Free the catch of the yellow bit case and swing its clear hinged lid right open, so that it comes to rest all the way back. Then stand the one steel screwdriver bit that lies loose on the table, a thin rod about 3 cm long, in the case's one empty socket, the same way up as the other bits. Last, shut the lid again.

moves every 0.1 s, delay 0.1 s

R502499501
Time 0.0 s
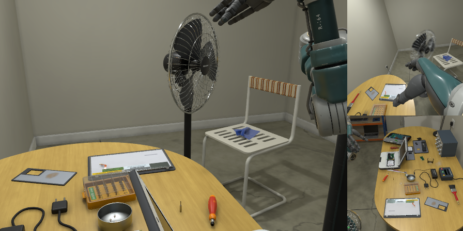C516 R528495446425567501493491599096t515488623i521606624m504606625r487607622l472604602e590544410

Rm500498500
Ri498500500m500481499r500489501l500498501
R501500500i496500500m500456485r500458494l502476507
Ri495500500m502445462r502437467l506446496
Rm502459456r503450448l507439468
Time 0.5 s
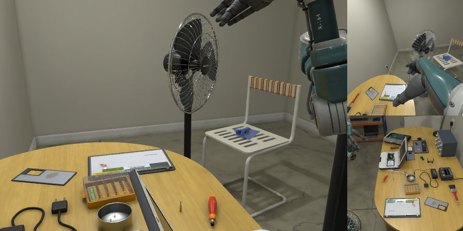C516 R528495446425567501493491599086t515488623i518605624m504572617r487576620l473589608e590544410

Ri498500500m502483469l505462455
R502499501l501489465
Rm500499494l500500486
Rm500500496r500501495l501500495
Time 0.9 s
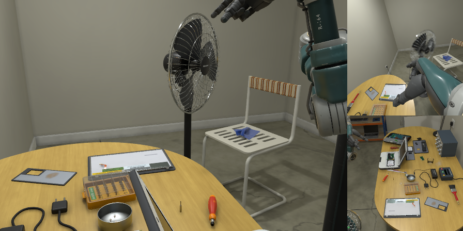C516 R528495446426567501493491599072t515488623i515605624m506544578r490540571l478538564e590544410

R502502500l501501497
R502509500l500501497e500510501
R501518500r500500499l500501499e500519501
R501525501e501526501
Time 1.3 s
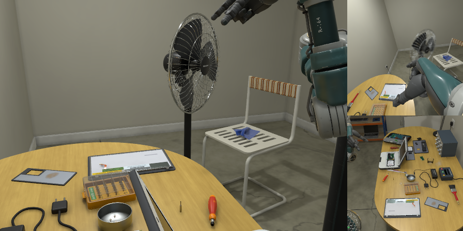C516 R529497446426567501493491599072t515488623i515605624m506544575r490541566l479539560e590546411

R501525501e501525501
R502522501e500523500
R502519501e499520499
R502514500e497515498
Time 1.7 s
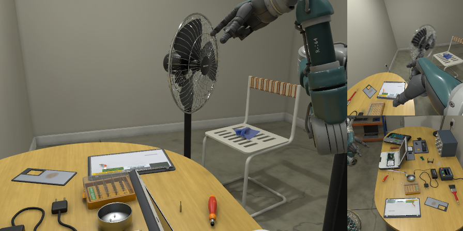C516 R528507446425567501493491599072t515488623i515605624m506544575r490541566l479539560e590555411

hold
hold
hold
hold
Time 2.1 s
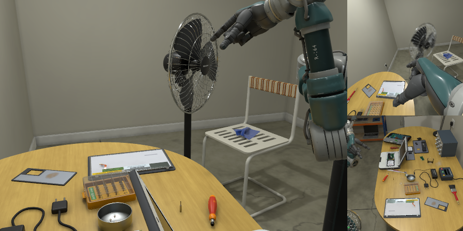C516 R528510446425567501493491599072t515488623i515605624m506544575r490541566l479539560e589559410

R501500501
Rt500501500i500499500
R499500500t500506502i500494502
R496500498t500511501i500489501e490503504
R495499498t500514500i500485498e489503504
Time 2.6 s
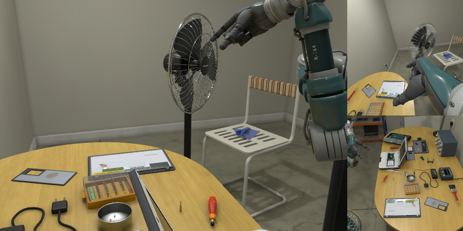C516 R528510446425567501493491599069t515490623i515604624m506544575r490541566l479539560e589559410

Rt500511498i500488496e493502503
R501499500t500509493i500490489
Rt500511486i500489484
Rt501510485i501490487
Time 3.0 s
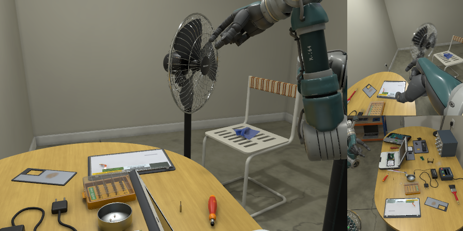C516 R526510446426567501493491599044t515505622i516585620m506544575r490541566l479539560e587560411

Rt501510489i501490494
Rt501512495i501490499
R503499501t501510498i501490500
Rt501510499i501495500
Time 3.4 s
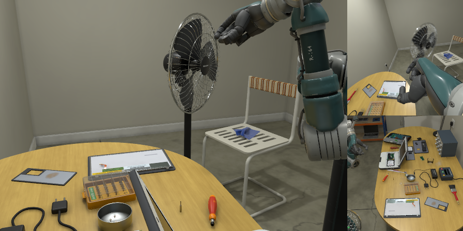C516 R526510445426567501493491599023t517519607i517571608m506544575r490541566l479539560e587560411

Rt500501500i500499499
Rt500502498i501493497m500500498r500500498l500500498
Rt500497500i500498500m501500500r500499500l500500499
Rt500503500m500500501
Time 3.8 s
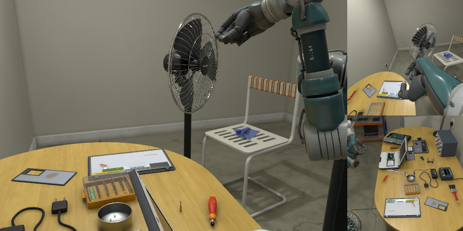C516 R527510446426567501493491599013t517526606i518565607m506544574r490541566l479539560e587560411

Rt500505499i500496499m499500500r499500500
R501499502500501501500t500502500i500501500m499500500r500501500l500500501
R501498505500502502500
R500497508500504502500t500499501e501500499
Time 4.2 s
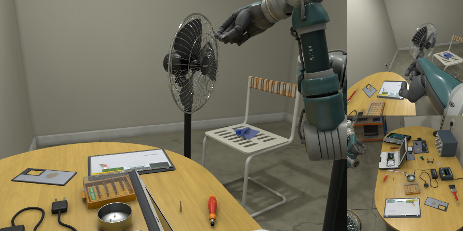C516 R527510446425566501493491599008t517530605i518562607m506543574r490540566l479539559e587560411

R499495511501506503500e503499498
R499494514501508505500e505499498
R499493518502510506500e504500499
R499492522502512507500e503499499
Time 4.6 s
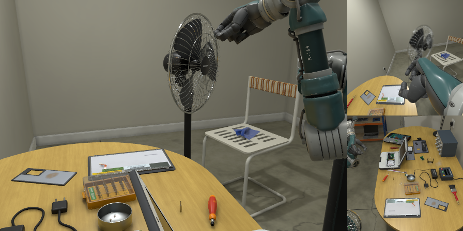C516 R526508450423563507501490599010t517529606i518565607m506543574r490541566l479539560e587559411

R499490524504513508500e503499499
R499488526505514509500e503499499
R499486526507515510500e504499499
R500484527509515511500e504499499
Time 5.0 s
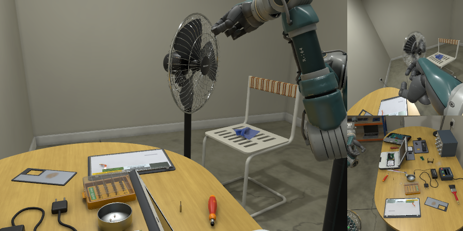C516 R525504460419554524519486597010t517529606i518565607m506543574r490541566l479539560e589558410

R500482526511514512500e506499498
R500480524513513512500e506498498
R498478521515512512500e506498498
R495477517518510511500e507498498
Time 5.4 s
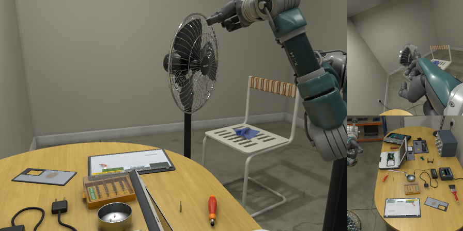C516 R524496471419537546540478589010t517529606i518565607m506543574r490541566l479539560e591557409

R492477511520506510500e508499498
R487477504522502509500e508499498
R482479497524498508500e508499498
R475483488525494505500e509499498
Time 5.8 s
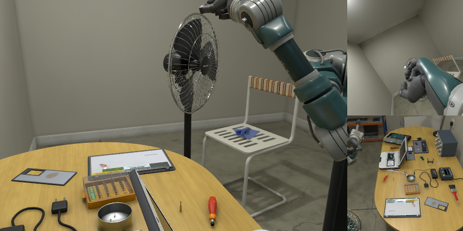C516 R520486476421511560552462576010t517529606i518565607m506543574r490541566l479539560e594556408

R468488479526489501500e507500499
R463493468528486496500e506502500
R460497457532486490500e503506501
R461500449537490485500e499511503
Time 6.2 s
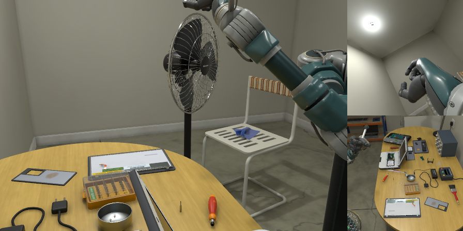C516 R507480468413490549544437564010t517529606i518565607m506543574r490541566l479539560e597555407

R465501445542496482500e492517506
R470504444546503480500e488522509
R473508445549508480500e484525512
R474516448550512480500
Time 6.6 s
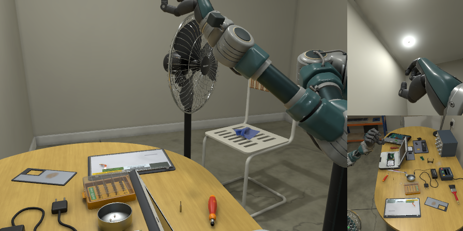C516 R492481447408489537520404522010t517529606i518565607m506543574r490541566l479539560e596560409

R474524454550515480500
R474532460549516480500e482527517
R473540468546516479500e482526518
R467553476537513474500e480522518
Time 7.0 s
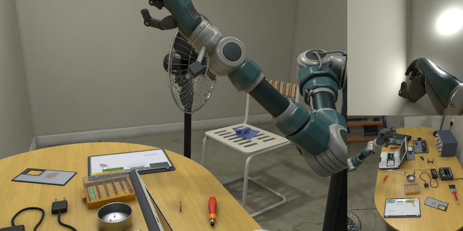C516 R481491428412488546488411456010t517529606i518565607m506543574r490541566l479539560e590569414

R462564484518507470500e479513514
R463566492495502469500e481504509
R470561497477500472500e484496504
R478553498469501475500e486491500
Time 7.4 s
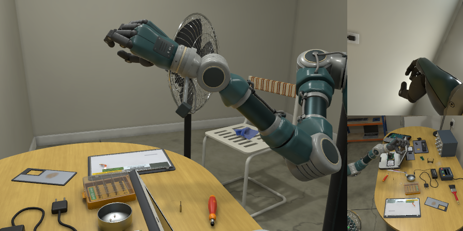C516 R466516421416508554453439437010t517529606i518565607m506543574r490541566l479539560e583575420

R484549499466503478500e488490499
R488545499466506480500e488489499
R492543500467510482500e489489499
R496540501468513483500e489489499
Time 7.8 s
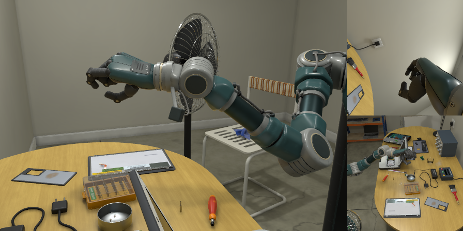C516 R458539420429555543431435468010t517529606i518565607m506543574r490541566l479539560e578571420

R499537502470515484500e489490500
R501532503471517486500e489490501
R504529503474519488500e490491501
R505527503476520489500e490490501
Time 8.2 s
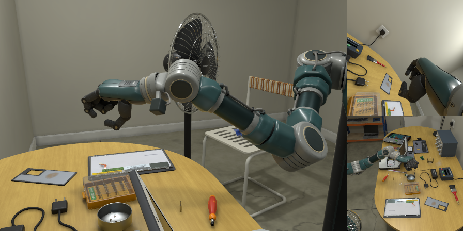C516 R458555420451583525415447510010t517529606i518565607m506543574r490541566l479539560e574568420

R506524504478521490500e490490501
R507521504480521492500e491491501
R509519504482522493500e492493501
R509515504485521494500
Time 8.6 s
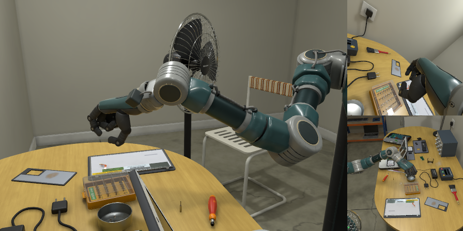C516 R460566421468594508418468547010t517529606i518565607m506543574r490541566l479539560e571564420

R508513505487520494500
R508512505489519495500
R509510504490519496500
R509508503492517497500
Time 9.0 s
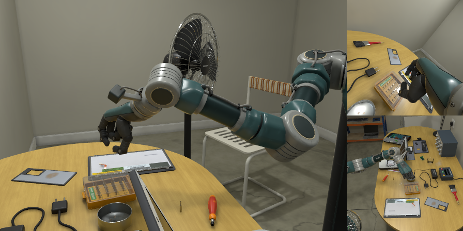C516 R464573422476597498434485573010t517529606i518565607m506543574r490541566l479539560e569561420

R508506503493515498500
R507505503495513498500
R506504503496512498500
R505503503497510498500
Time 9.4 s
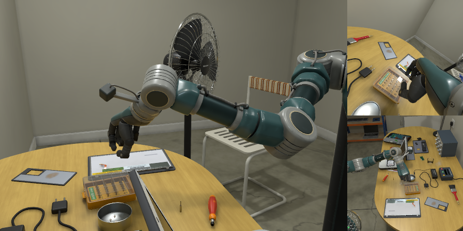C516 R467576423478597493451495587010t517529606i518565607m506543574r490541566l479539560e568559420

R505502503497508499500
R504501502498505500500
R503500501499503500500
hold
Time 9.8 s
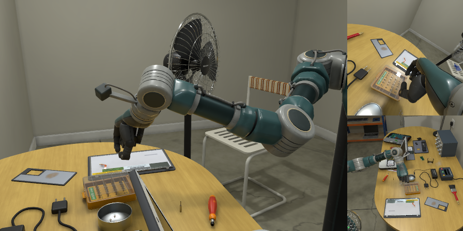C516 R468577424479597492462500592010t517529606i518565607m506543574r490541566l479539560e567558420

hold
hold
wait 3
R493503497499500502500
R483507494498500505500
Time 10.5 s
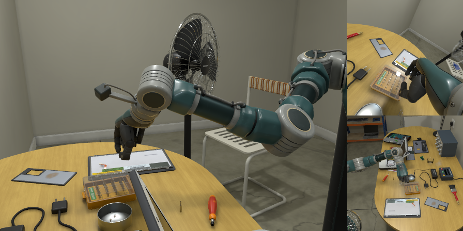C516 R468577424479597492462500593010t517529606i518565607m506543574r490541566l479539560e566558420

R471512490497500507500
R464515488496500509500
R461518487495500510500
R462520487496500511500
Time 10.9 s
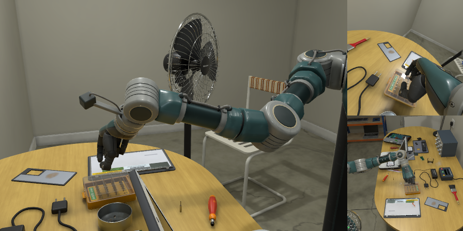C516 R455583419470594488463500593010t517529606i518565607m506543574r490541566l479539560e560557424

R468526488496500509500
R476531491497500506500
R488529496
R499521501500500500500
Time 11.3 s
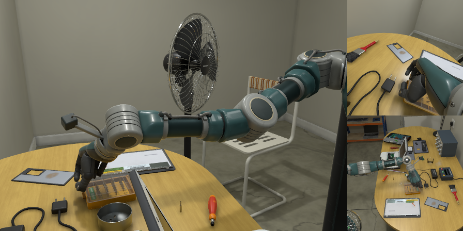C516 R443594415460590484463500593010t517529606i518565607m506543574r490541566l479539560e550554432

R511511504502500495500
R518509506503500490500
R524508507504500486500r500500501
R527506509505500484500
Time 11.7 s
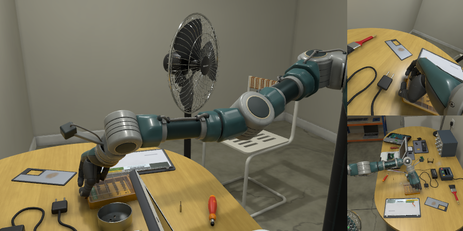C516 R446597417468594488463500593010t518529606i518565607m506543574r490540566l479539560e548554434

R529505509506500483500
R530503508506500483500m501500500
R530502507506500483500t500501500
R530501508507500482500
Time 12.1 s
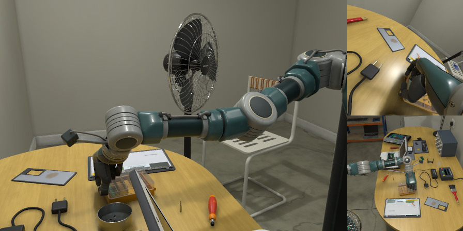C516 R458598420490599496463500593010t517529606i518565607m506543574r490540566l479539560e549553433

R529501508507500483500m500500501
R529500508506500484500
R529499508505499485500
R528499508506499485500
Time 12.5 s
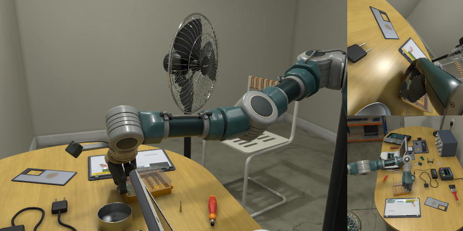C516 R469598423513599505463500593010t518530606i518565607m506543575r490540566l479539560e549553432

R523499506506498487500
R518499504505498489500
R515499504504497490500
R516499505504497489500
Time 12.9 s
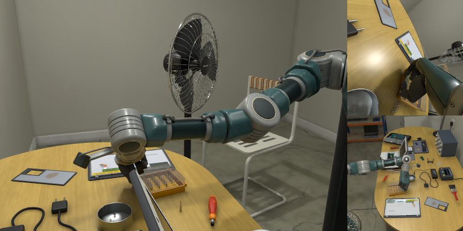C516 R477598425528595512461500592009t518530606i518565607m506543575r490540566l479539560e551554431

R520499506506496487500
R524499507508495485500
R527499507509494484500e506501495
R527500508508495484500e509497491
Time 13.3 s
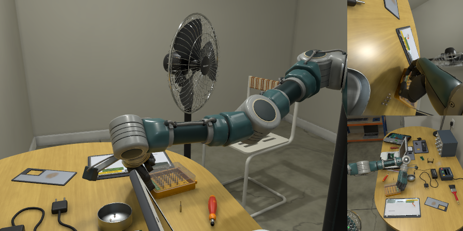C516 R486598428545586523455500589009t518530606i518565607m506543575r490540566l479539560e551555431

R523500506507496486500e507493492
R518500505506497489500e503494495
R514499504506497491500e501494498
R514499505506497491500e501494498
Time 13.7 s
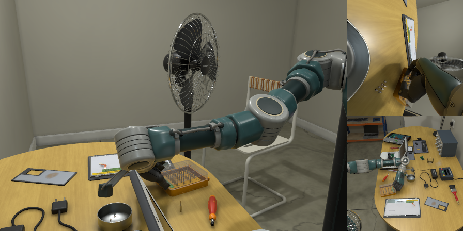C516 R494598430558574533450501586009t518530606i518565607m506543575r490540566l479539560e555554427

R514499506506498492500e500493497
R513500505505499493500e500494499
R509500503503500495500e498495502
R505499502e497497503
